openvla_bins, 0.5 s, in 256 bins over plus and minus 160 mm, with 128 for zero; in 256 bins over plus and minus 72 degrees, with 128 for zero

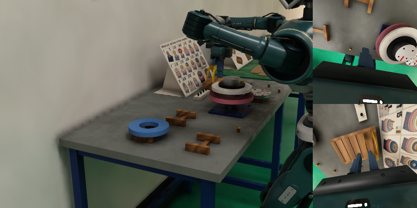R 326 -230 2164, 3 95 31, -86 -14 49, 20. L 264 -122 1658, 2 95 31, 48 -28 83, 0. Base. Camera 620, -3 -95 -31

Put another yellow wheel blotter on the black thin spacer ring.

128 130 132 129 126 127 46 128 128 128 128 128 128 3 128 128 128
